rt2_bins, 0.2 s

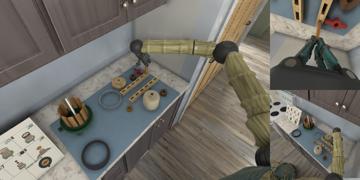R 862 -524 155, -2 -50 -86, 100 -3 -1, 9. Base. Camera 336 187 923, 42 -46 -78, -74 -68 0

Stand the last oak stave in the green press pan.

0 128 128 143 128 128 128 255 128 128 128
